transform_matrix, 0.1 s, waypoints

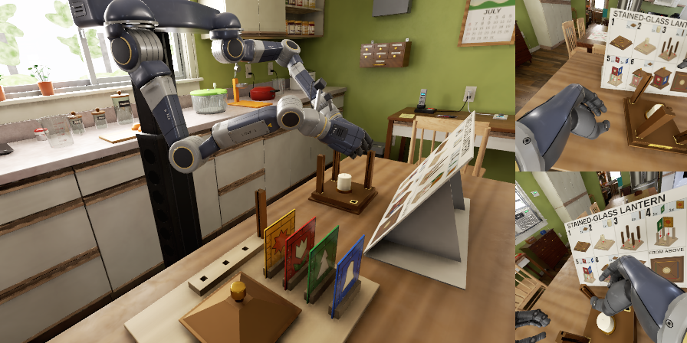R 615 43 186, 14 80 -58, 98 -21 -5, 22, tips 15 21 124, 15 73 126, 7 43 73, -10 41 65, -21 37 59. L 551 244 98, 15 -66 -73, -98 -22 1, 16, tips 15 -31 124, 21 -62 126, 4 -62 125, -12 -63 122, -28 -65 109. Base. Camera 751 -760 439, -47 80 -39, 87 49 -5
right matrix: 0.157 0.977 0.143 0.615 0.558 -0.207 0.804 0.043 0.815 -0.047 -0.578 0.186; gripper: 0.022; thumb: 0.015 0.021 0.124; index: 0.015 0.073 0.126; middle: 0.007 0.043 0.073; ring: -0.010 0.041 0.065; little: -0.021 0.037 0.059
left matrix: 0.166 -0.975 0.147 0.551 -0.713 -0.222 -0.665 0.244 0.681 0.005 -0.732 0.098; gripper: 0.016; thumb: 0.015 -0.031 0.124; index: 0.021 -0.062 0.126; middle: 0.004 -0.062 0.125; ring: -0.012 -0.063 0.122; little: -0.028 -0.065 0.109
base: 0.000 0.000 0.000

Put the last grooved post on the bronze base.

right matrix: 0.142 0.979 0.146 0.592 0.556 -0.201 0.807 -0.006 0.819 -0.034 -0.573 0.184; index: 0.016 0.073 0.125; middle: 0.006 0.043 0.074; little: -0.020 0.038 0.059
left matrix: 0.166 -0.975 0.148 0.551 -0.714 -0.222 -0.664 0.244 0.680 0.005 -0.733 0.098; little: -0.027 -0.065 0.109
